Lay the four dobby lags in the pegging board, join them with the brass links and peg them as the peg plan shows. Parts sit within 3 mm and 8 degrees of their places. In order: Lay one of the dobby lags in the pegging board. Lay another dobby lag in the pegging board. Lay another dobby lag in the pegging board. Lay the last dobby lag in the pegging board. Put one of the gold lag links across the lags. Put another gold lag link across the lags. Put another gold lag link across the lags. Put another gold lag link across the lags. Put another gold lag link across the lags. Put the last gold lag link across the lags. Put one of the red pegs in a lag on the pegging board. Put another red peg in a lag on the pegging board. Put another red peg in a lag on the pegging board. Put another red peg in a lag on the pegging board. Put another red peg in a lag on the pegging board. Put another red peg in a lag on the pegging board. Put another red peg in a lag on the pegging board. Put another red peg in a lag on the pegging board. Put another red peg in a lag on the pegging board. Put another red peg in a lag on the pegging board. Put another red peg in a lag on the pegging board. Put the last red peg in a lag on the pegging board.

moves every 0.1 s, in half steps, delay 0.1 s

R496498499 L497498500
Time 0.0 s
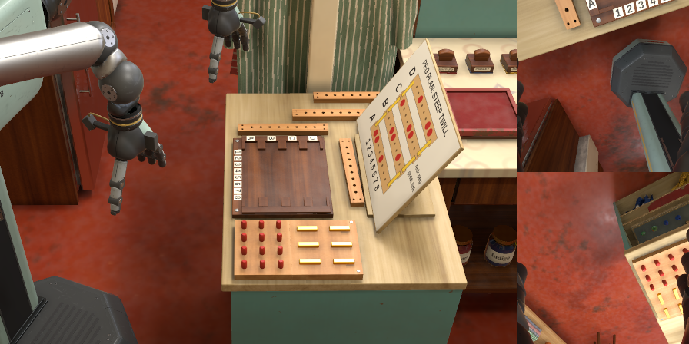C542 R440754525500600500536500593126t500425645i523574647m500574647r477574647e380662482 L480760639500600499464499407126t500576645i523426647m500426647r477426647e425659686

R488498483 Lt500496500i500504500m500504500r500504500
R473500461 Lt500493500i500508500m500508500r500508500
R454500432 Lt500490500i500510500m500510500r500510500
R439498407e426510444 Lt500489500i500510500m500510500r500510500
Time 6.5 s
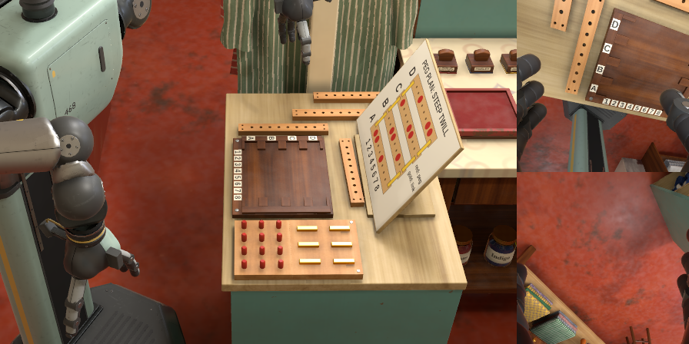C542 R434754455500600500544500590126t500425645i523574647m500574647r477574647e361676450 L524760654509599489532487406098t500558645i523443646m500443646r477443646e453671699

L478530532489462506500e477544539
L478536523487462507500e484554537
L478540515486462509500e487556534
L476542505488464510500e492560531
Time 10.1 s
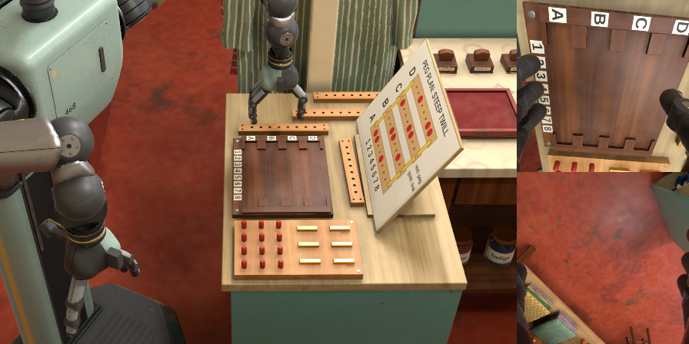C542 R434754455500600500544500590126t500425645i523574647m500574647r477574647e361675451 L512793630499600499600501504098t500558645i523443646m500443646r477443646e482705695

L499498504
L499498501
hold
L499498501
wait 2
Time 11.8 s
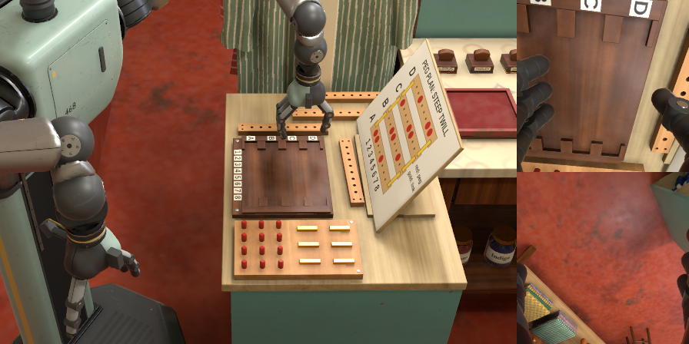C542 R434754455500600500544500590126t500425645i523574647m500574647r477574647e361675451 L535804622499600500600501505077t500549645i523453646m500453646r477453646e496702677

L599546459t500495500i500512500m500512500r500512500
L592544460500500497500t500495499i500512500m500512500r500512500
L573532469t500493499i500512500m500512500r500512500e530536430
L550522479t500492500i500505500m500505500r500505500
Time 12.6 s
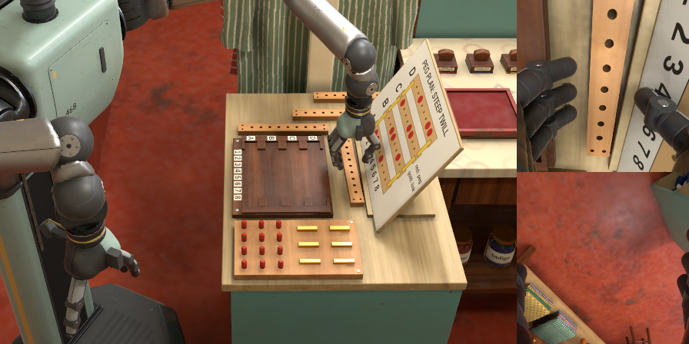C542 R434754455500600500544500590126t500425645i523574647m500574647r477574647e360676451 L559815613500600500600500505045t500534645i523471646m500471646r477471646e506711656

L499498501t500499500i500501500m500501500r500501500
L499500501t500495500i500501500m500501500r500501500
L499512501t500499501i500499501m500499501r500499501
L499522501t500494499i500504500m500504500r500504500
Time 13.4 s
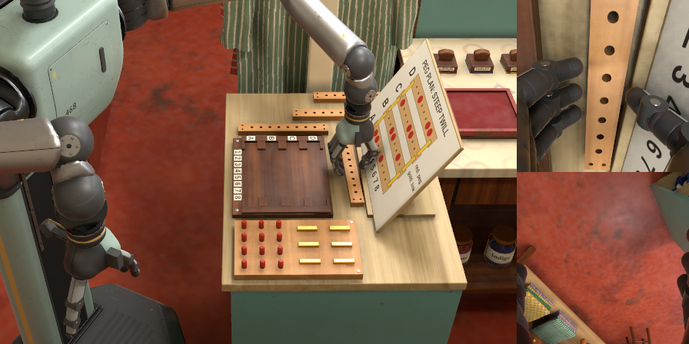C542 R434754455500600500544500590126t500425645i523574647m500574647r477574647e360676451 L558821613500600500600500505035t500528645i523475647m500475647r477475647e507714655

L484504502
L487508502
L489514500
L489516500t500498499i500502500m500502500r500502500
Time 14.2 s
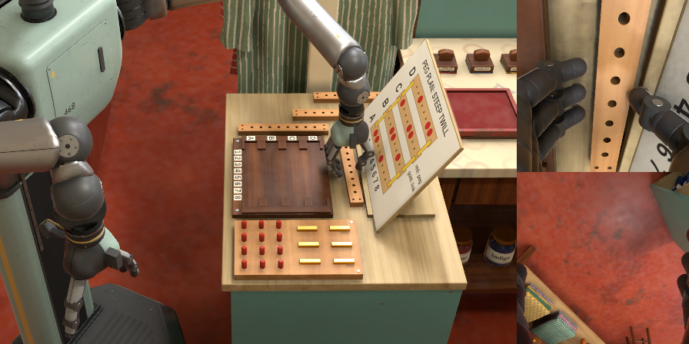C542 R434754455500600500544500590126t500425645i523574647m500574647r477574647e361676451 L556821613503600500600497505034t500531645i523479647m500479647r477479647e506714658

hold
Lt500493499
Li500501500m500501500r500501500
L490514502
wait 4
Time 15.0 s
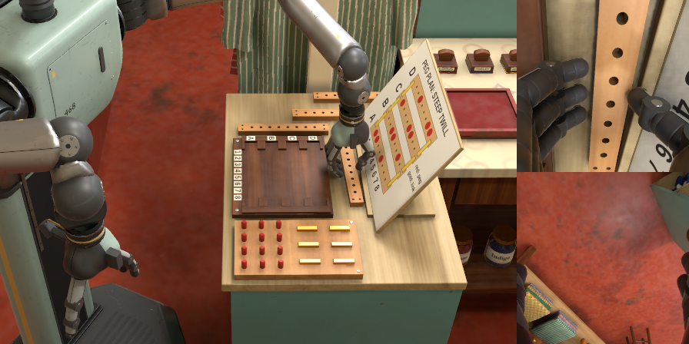C542 R434754455500600500544500590126t500425645i523574647m500574647r477574647e361676451 L557821613503600499600497506032t500530644i523480646m500480646r477480646e506714658

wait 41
L490510502
L489494500
L489472500500502503500
L469458495500502497500t500497500i500501500m500501500r500501500
L442464492501502493500t500496500i500502500m500502500r500502500
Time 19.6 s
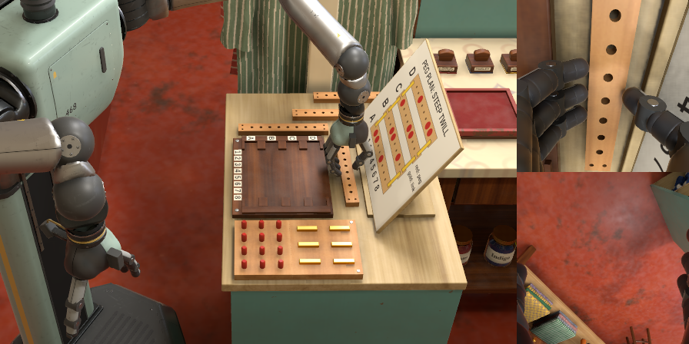C542 R434754455500600500544500590126t500425645i523574647m500574647r477574647e360676451 L555818612502600500600498504027t500525644i523480646m500480646r477480646e505712661

L426480488502502489500t500502502i500499501m500500501r500500501
L427496487501504487500t500499502i500500501m500500501r500500501
L447508489500504492500t500499500
L466514493t500487496i500507498m500506498r500507498
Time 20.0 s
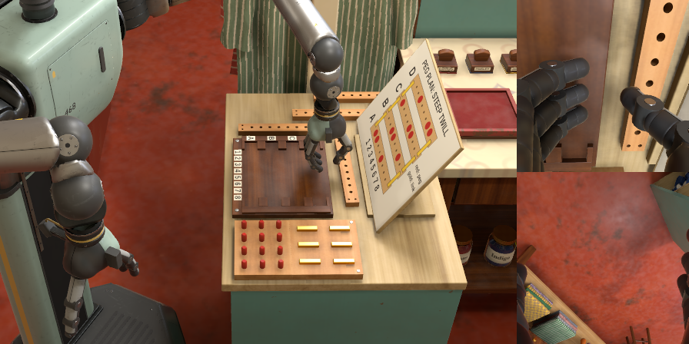C542 R434754455500600500544500590126t500425645i523574647m500574647r477574647e360676451 L540815610510599500599490502026t500524645i523480647m500480647r477480647e502711668

L483510498500500500500t500498500i500501500m500501500r500501500
Lt500497500i500502500m500502500r500502500
Lt500503502i500497501m500498501r500497501
hold
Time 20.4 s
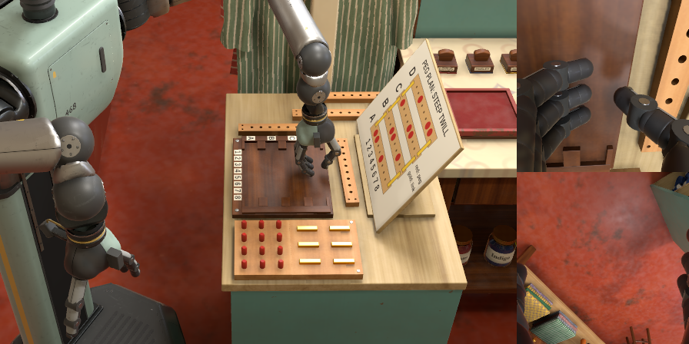C542 R434754455500600500544500590126t500425645i523574647m500574647r477574647e361676451 L537817609511599500599489502019t500519644i523483646m500483646r477483646e502712668

L500498503t500503501i500497500m500497500r500497500
L516496509500498506500t500506500i500494500m500494500r500494500e504492490
L536492517500496511500t500507500i500493500m500493500r500493500
L547490520499496516500m500494500
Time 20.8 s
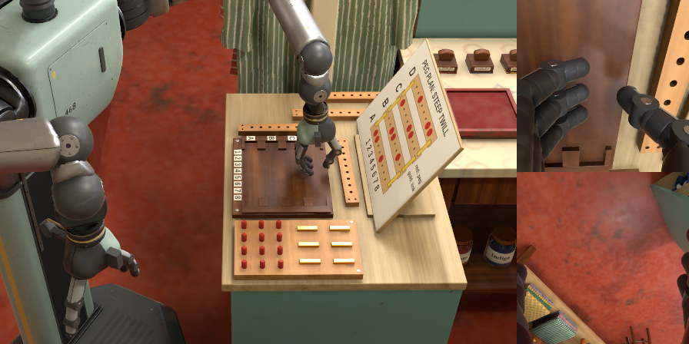C542 R434754455500600500544500590126t500425645i523574647m500574647r477574647e360676451 L540816610508600501600492503026t500523645i523479647m500479647r477479647e502710667

L549492524499498516500
L546496524498498511500
L542500523499498507500
L533502520
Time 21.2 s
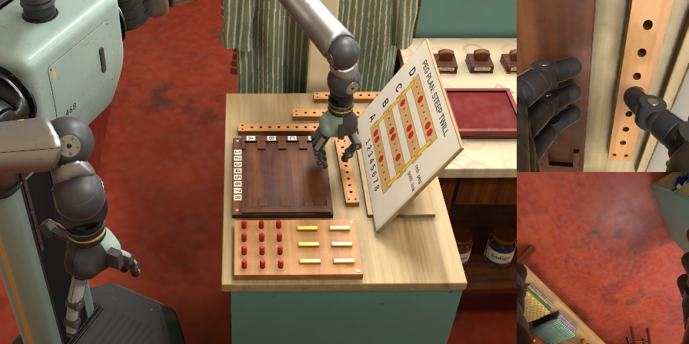C542 R434754455500600500544500590126t500425645i523574647m500574647r477574647e360676451 L550815615498600499600502505035t500527645i523474647m500474647r477474647e504711662

L529502516
L516502509
L504500504
hold
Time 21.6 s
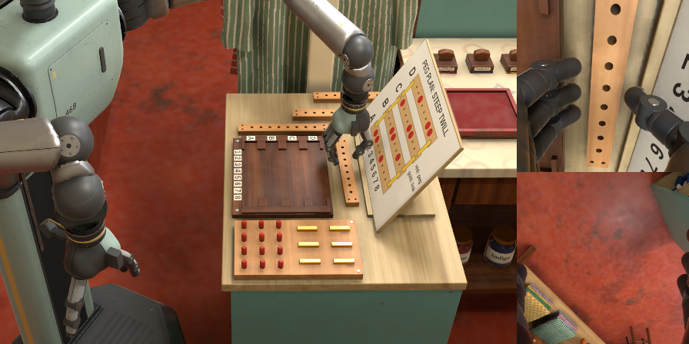C542 R434754455500600500544500590126t500425645i523574647m500574647r477574647e360676451 L556816618497600500600503505035t500527645i523474647m500474647r477474647e505712660

hold
L499512501
L500526500
L500530500500502500500
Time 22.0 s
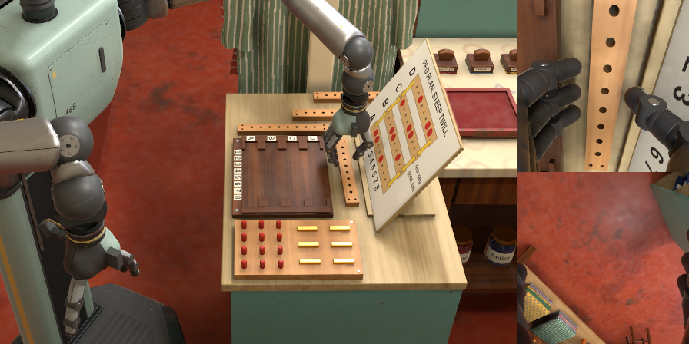C542 R434754455500600500544500590126t500425645i523574647m500574647r477574647e360676451 L556819618497600500600503505035t500527645i523474647m500474647r477474647e505713659

L500524500t500498500i500502500m500502500r500502500
L497516503t500495500i500505500m500505500r500505500
L496508502
Lt500495500i500505500m500505500r500505500
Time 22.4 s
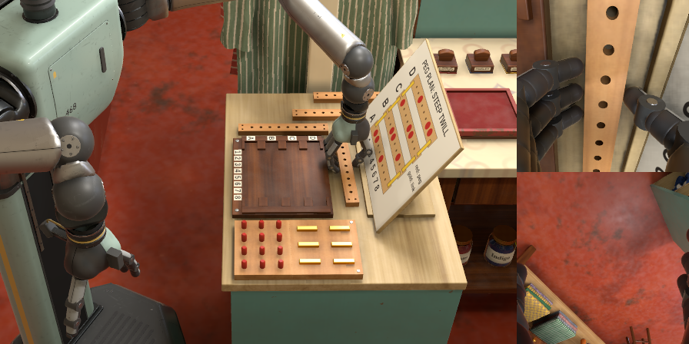C542 R434754455500600500544500590126t500425645i523574647m500574647r477574647e360676451 L556823618497600500600503504030t500525645i523477647m500477647r477477647e506715658

Lt500495498i500502499m500502499r500502499
Lt500485495i500506498m500506498r500506498
Lt500476490i500511496m500511496r500511496
Lt500476490i500512496m500512496r500512496
Lt500475490i500514496m500514496r500514496
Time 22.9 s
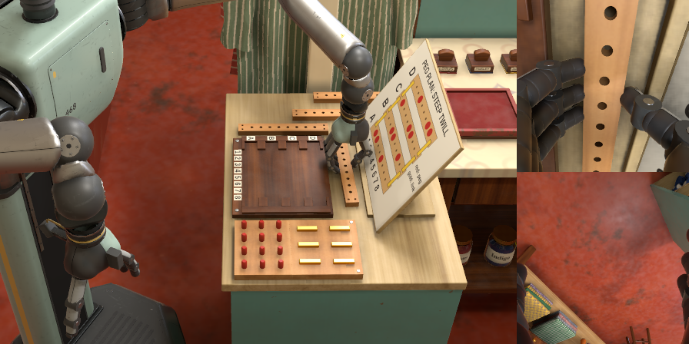C542 R434754455500600500544500590126t500425645i523574647m500574647r477574647e360676451 L556823618497600500600503504026t500522644i523478646m500478646r477478646e506716658

Lt500476490
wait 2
L499478501
L493458499t500477491i500513496m500513496r500513496
L469456492500502494500
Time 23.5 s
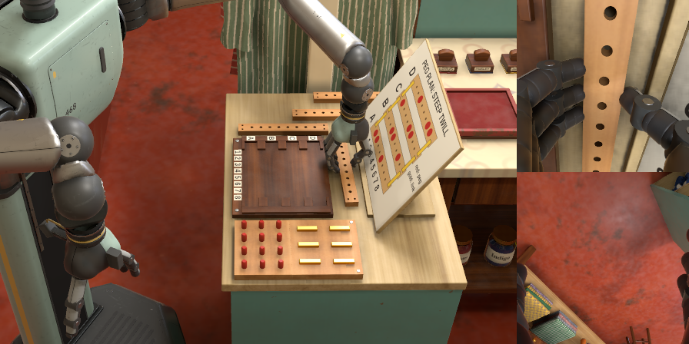C542 R434754455500600500544500590126t500425645i523574647m500574647r477574647e360676451 L556820618497600500600503504026t500522644i523479646m500479646r477479647e505713660

L439466489501502490500e483474542
L426482488501502490500t500478491m500512496
L427494487501504490500
L444506489501504493500
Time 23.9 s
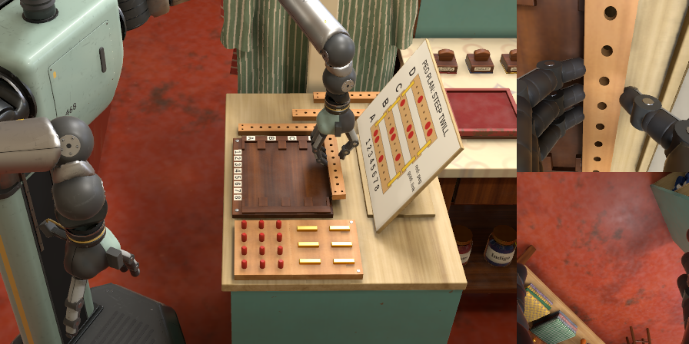C542 R434754455500600500544500590126t500425645i523574647m500574647r477574647e360676451 L543815615504600501600496503026t500522644i523479646m500479646r477479647e501710670

L467510494500502497500
L483508498
hold
hold
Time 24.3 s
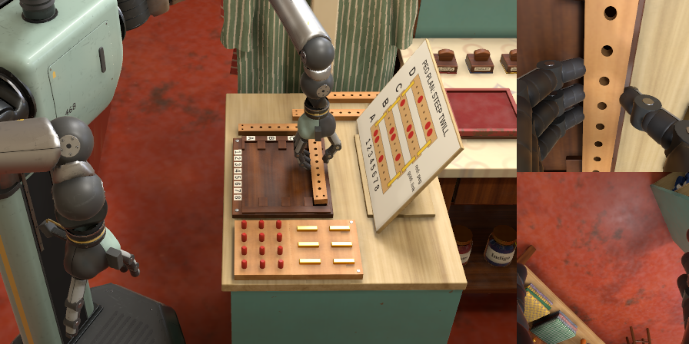C542 R434754455500600500544500590126t500425645i523574647m500574647r477574647e361676451 L537817614506600501600494501026t500522644i523479646m500479646r477479647e501711671

hold
L499498501
L499502501
L499504501
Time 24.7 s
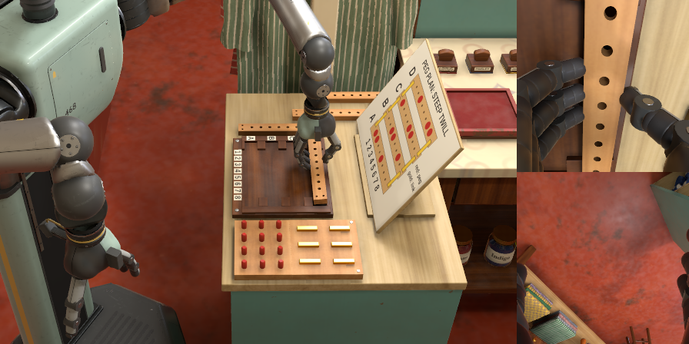C542 R434754455500600500544500590126t500425645i523574647m500574647r477574647e360676451 L537817614506600501600494501026t500522644i523479646m500479646r477479647e501711671

L499504501
L497502500
L497500497
hold
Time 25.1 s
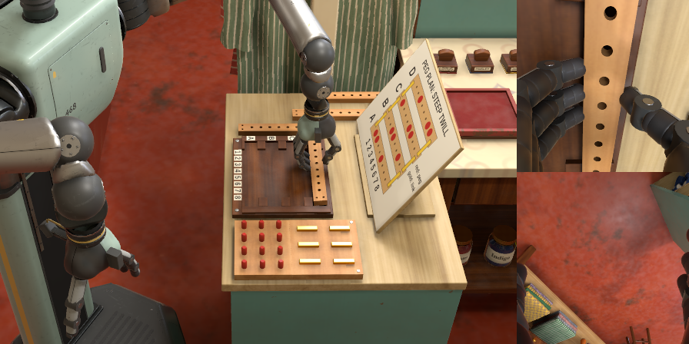C542 R434754455500600500544500590126t500425645i523574647m500574647r477574647e360676451 L537818614506600501600494501026t500522644i523479646m500479646r477479647e501711670

L499500499497500500500
L496502502
L494500503499500501500
L494500503499500504500
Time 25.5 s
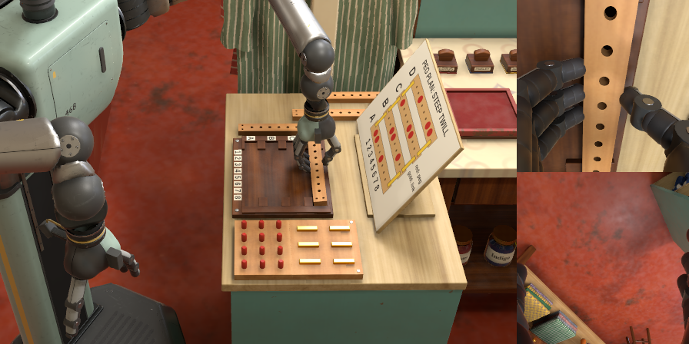C542 R434754455500600500544500590126t500425645i523574647m500574647r477574647e360676451 L537818614506600500600494501026t500522644i523479646m500479646r477479647e500712671

L499500501499500507500
L500504500500500511500
L501506501500500514500
L501504501500500511500
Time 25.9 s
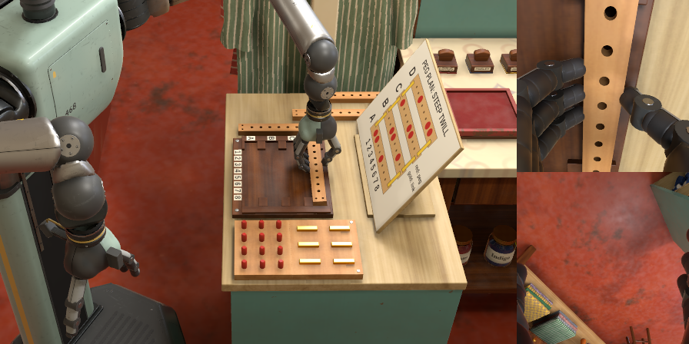C542 R434754455500600500544500590126t500425645i523574647m500574647r477574647e360676451 L537819614499600499600501501026t500523644i523479646m500479646r477479647e502712668

hold
hold
L499498501
hold
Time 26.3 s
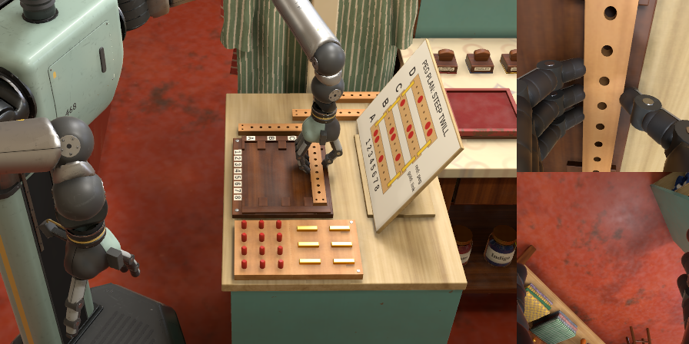C542 R434754455500600500544500590126t500425645i523574647m500574647r477574647e360676451 L537820614495600499600505501026t500522644i523479646m500479646r477479647e502712667

Lt500489496i500506498m500506498r500506498
Lt500501500i500501500m500501500r500501500
L499496501i500499500m500499500r500499500
hold
Lt500500499i500499500m500499500r500499500
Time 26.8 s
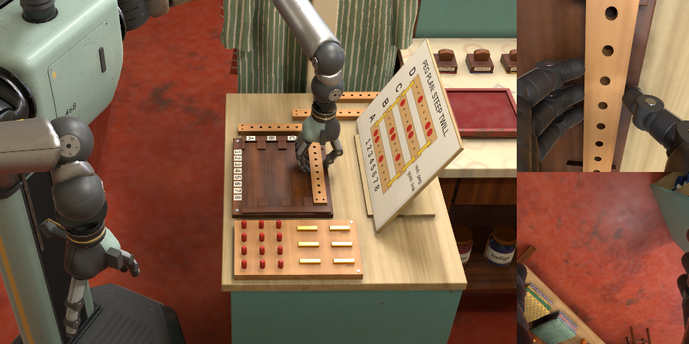C542 R434754455500600500544500590126t500425645i523574647m500574647r477574647e360676451 L537819614495600499600505501030t500525645i523477647m500477647r477477647e502712667

Li500499500m500499500r500499500
L499486501t500502500i500497500m500497500r500497500
L499464504500502500500t500502500i500498500m500498500r500498500
L505460521499518499500t500503500i500497500m500497500r500497500
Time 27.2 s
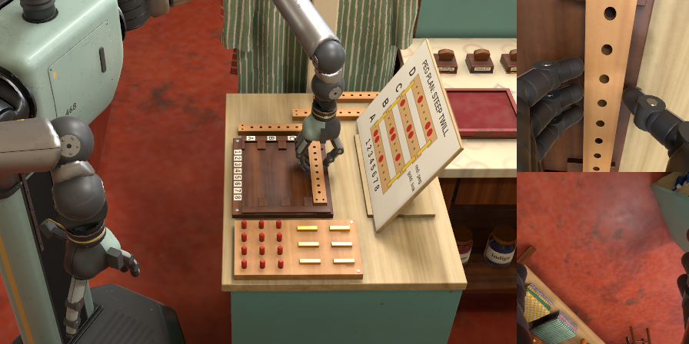C542 R434754455500600500544500590126t500425645i523574647m500574647r477574647e360676451 L537816614496600499600504501033t500526644i523475647m500475647r477475647e502711668

L513478551499540499500i500497500m500497500r500497500
L519496573500556500500t500503501e485488527
L522502584500562500500e484490529
L524502580499564499500e481506535
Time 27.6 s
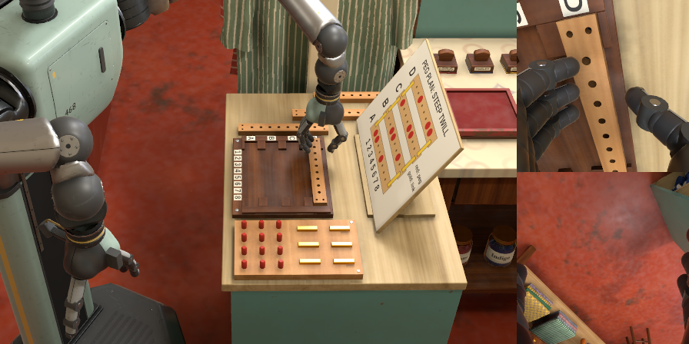C542 R434754455500600500544500590126t500425645i523574647m500574647r477574647e360676451 L541814628496600500593504464039t500529645i523472647m500472647r477472647e498708675

L522502581499566499500e480512536
L522504581500564497500e481512532
L524502583498566496500e478516535
L521502583499566499500
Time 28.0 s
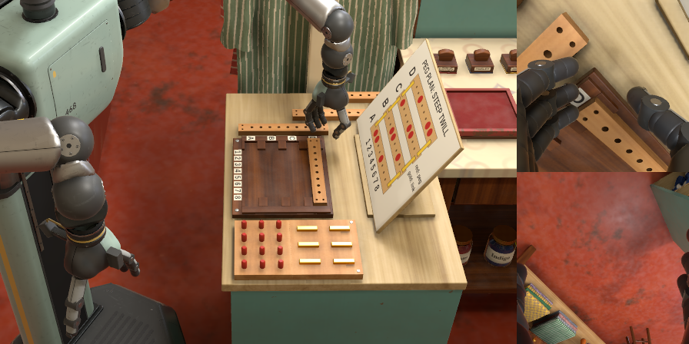C542 R434754455500600500544500590126t500425645i523574647m500574647r477574647e360675451 L547815646499600501565501424040t500530645i523472647m500472647r477472647e493712684

L521502583499566499500
L524502580499564499500
L522500576499560499500e490510513
L517500563497552500500
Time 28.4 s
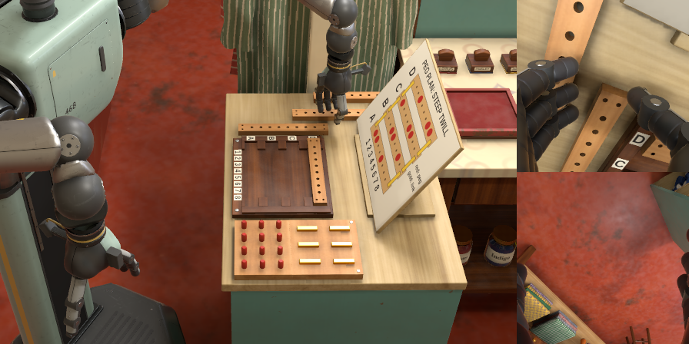C542 R434754455500600500544500590126t500425645i523574647m500574647r477574647e361676451 L552815664499600500522500403040t500530645i523472647m500472647r477472647e489713688

L511500546499540499500
L507498528499524499500
L502498513
L499498501501502499500
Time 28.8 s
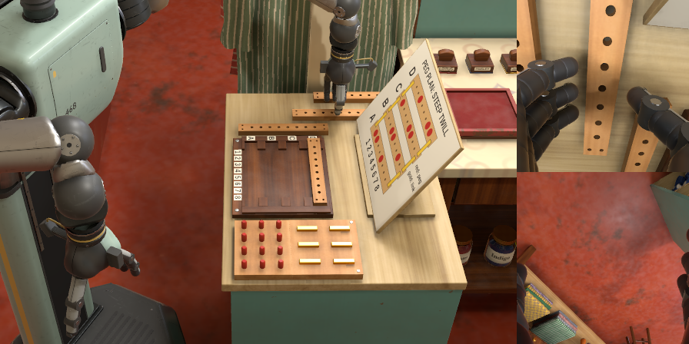C542 R434754455500600500544500590126t500425645i523574647m500574647r477574647e361676451 L554816671499600499503499400040t500530645i523472647m500472647r477472647e489714689

hold
L499496499500500500500
hold
L497498500
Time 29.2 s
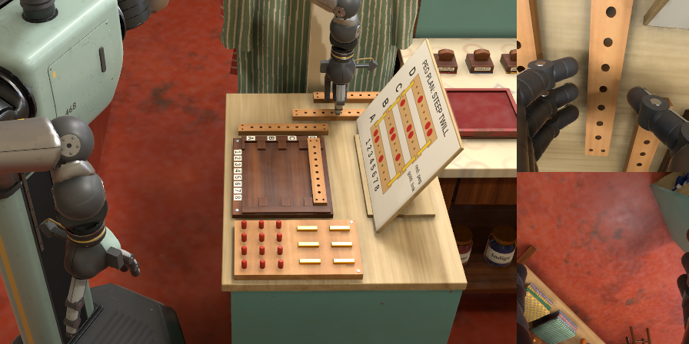C542 R434754455500600500544500590126t500425645i523574647m500574647r477574647e361676451 L554816671500600499502499400040t500530645i523472647m500472647r477472647e489714689

L497506500
L501518499501500499500
L501524499e510516490
L499522499e505518491
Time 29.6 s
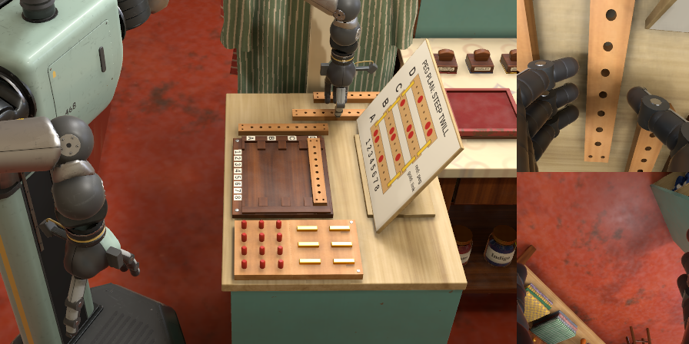C542 R434754455500600500544500590126t500425645i523574647m500574647r477574647e361675451 L555819671500600500502500400040t500530645i523472647m500472647r477472647e490715688

Re506504497 L497520500t500496500i500504500m500504500r500504500
L497516500t500494500i500506500m500505500r500506500
L497510500m500505500
Lt500494500i500506500m500505500r500506500
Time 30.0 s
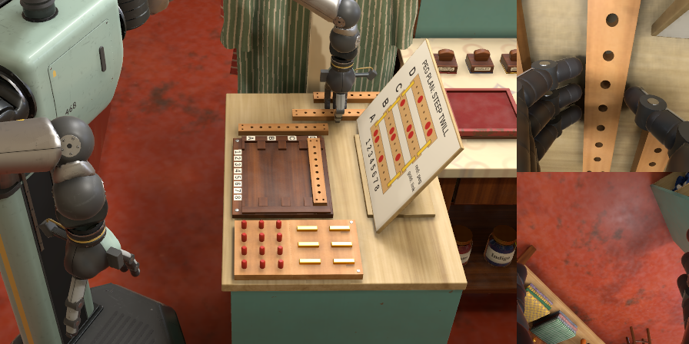C542 R434754455500600500544500590126t500425645i523574647m500574647r477574647e361676450 L555823671500600500502500400032t500526645i523477647m500476647r477477647e490718688

Lt500497499i500501499m500501499r500502499
L497498500t500488496i500506498m500505498r500506498
Lt500479491i500510496m500510496r500511496
Lt500475489i500513496m500512496r500513496
L497482500t500475489i500514495m500513496r500515495
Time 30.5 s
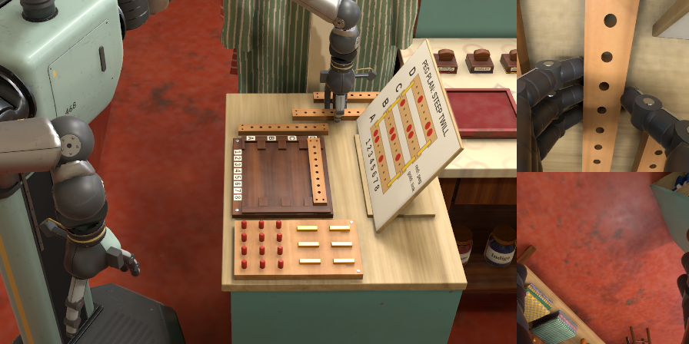C542 R434754455500600500544500590126t500425645i523574647m500574647r477574647e361676450 L555823671500600500502500400026t500522644i523478646m500478646r477478646e490718688

L499454499
L499442499500488500500m500514496
L496452499501464501500i500514496
L493472496501446501500
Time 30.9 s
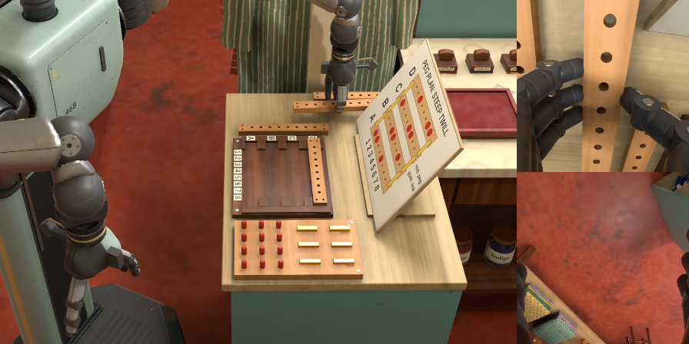C542 R434754455500600500544500590126t500425645i523574647m500574647r477574647e361676450 L554814671500600500515500401026t500522644i523478646m500478646r477478646e488715690

L491486486500434500500
L476496461499432499500
Re504498501 L457498424497436497500e492498509
L443498400497438497500
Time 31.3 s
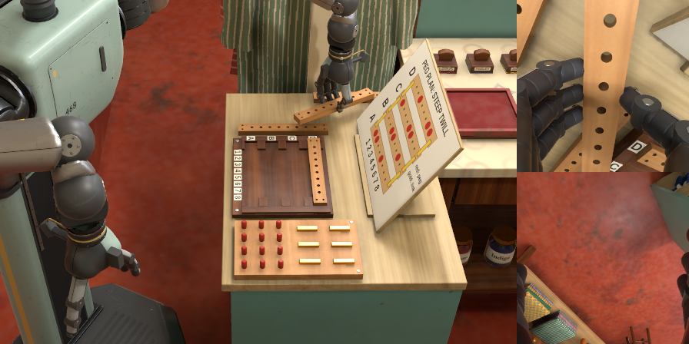C542 R434754456500600500544500590126t500425645i523574647m500574647r477574647e361676450 L550813661501600499560498420026t500522644i523478646m500478646r477478646e486715692

L440496389498440496500
L439496387498440496500
L441496390497442494500
L439498387497442494500
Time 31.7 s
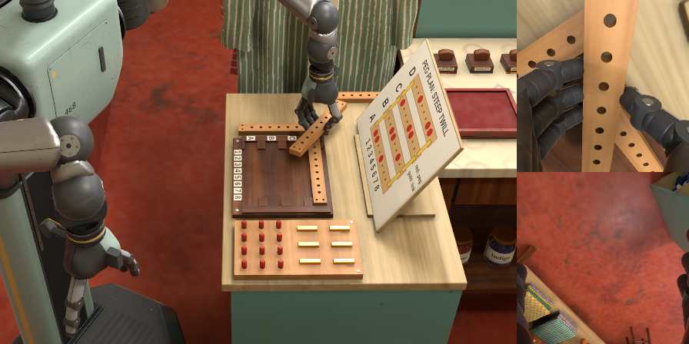C542 R434754455500600500544500590126t500425645i523574647m500574647r477574647e361676451 L537812637506600498589494454026t500522644i523478646m500478646r477478646e488716690

L440498389497442494500e537496452
L444500396497446494500e542494444
L453500412498454496500e541494439
L464510436499466499500e532504448
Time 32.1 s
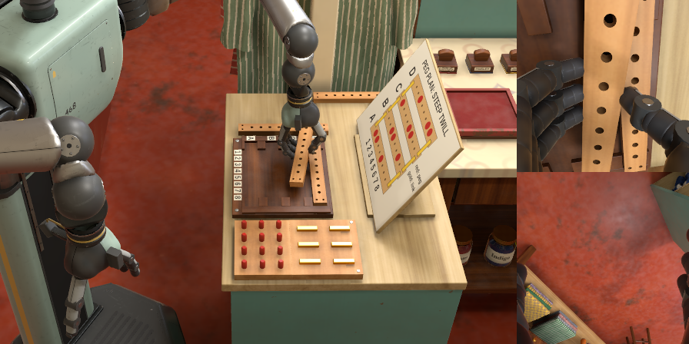C542 R434754455500600500544500590126t500425645i523574647m500574647r477574647e361676450 L526813614510600500599490492026t500522644i523478646m500478646r477478646e496715679

L478522462499478499500e521512463
L488522483500490500500
hold
L497500500
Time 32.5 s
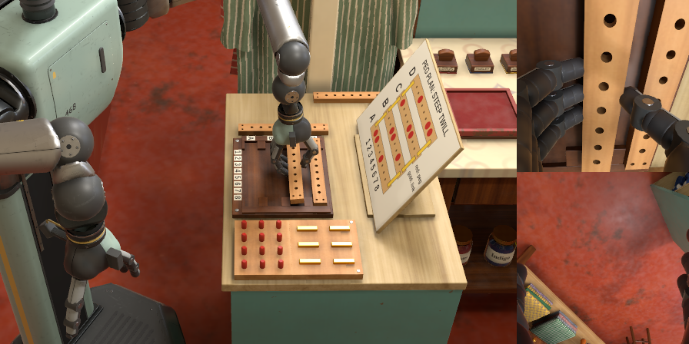C542 R434754455500600500544500590126t500425645i523574647m500574647r477574647e361676451 L523817609510599501599490502026t500522644i523478646m500478646r477478646e500717673

hold
L497498500499500499500
hold
hold
